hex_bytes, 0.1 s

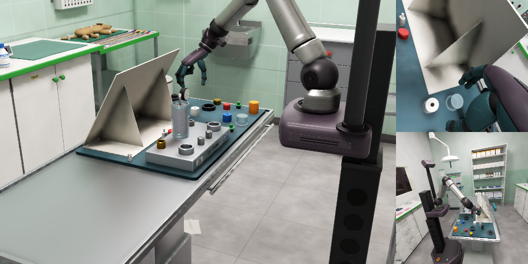R -18 500 1753, 0 100 0, -95 0 -31, 68, tips 15 5 124, 24 88 125, 6 88 125, -10 40 66, -21 39 59. Base. Camera 635, 0 37 93, 100 0 0

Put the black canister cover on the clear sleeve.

6D17F582D800800800493800800800800800800800800800800800800800800800800800800
